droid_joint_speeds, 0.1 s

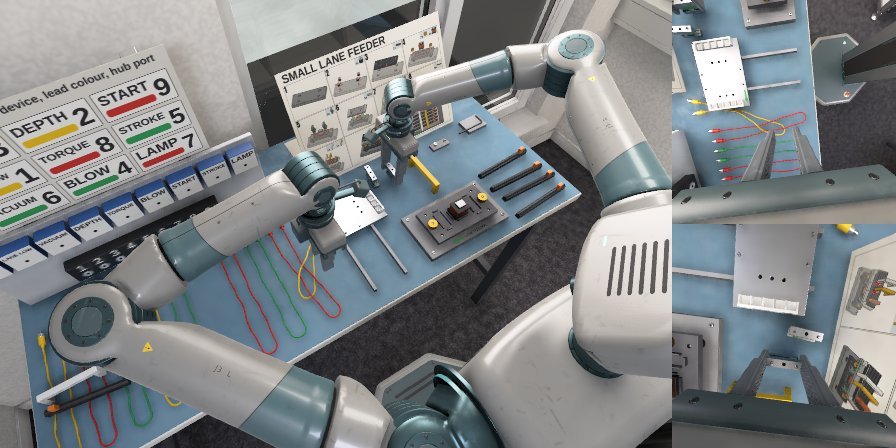R joints 102 27 -112 92 -80 73 -27, 647 -139 903, 0 0 -100, 100 -2 0, 56. L joints 106 44 -90 130 106 -91 -4, 450 180 1039, 0 0 -100, -100 0 0, 32. Torso joints 674. Base. Camera 96 315 1775, 47 -23 -85, -50 -87 -4

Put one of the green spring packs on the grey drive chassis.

[0.20, 0.16, -0.02, 0.57, 0.00, -0.01, 0.37, 0.65, 0.01, 0.00, 0.00, -0.01, 0.01, -0.01, 0.00, 0.75, -0.004, 0.000, 0.000, 0.00]
